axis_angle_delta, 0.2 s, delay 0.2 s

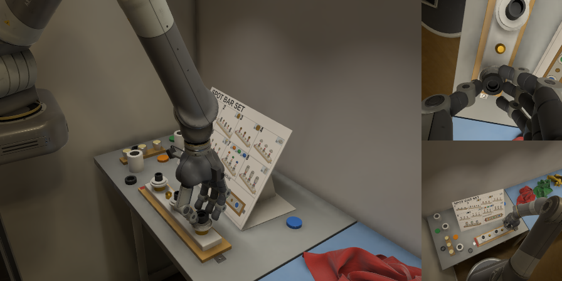R 412 -258 97, 3 2 -100, 96 29 3, 32, tips 0 -27 176, 30 19 177, 0 28 178, -30 20 177. Camera 76 -922 664, 43 78 -45, 87 -49 -2

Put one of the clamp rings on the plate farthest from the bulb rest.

position: -0.2 0.3 0.0; rotation: 0.00 0.00 -1.00 52.5; gripper: 1.7; thumb: 0.0 0.7 -0.2; index: 0.0 0.0 0.0; middle: 0.0 -1.2 -0.3; ring: 0.0 0.0 0.0
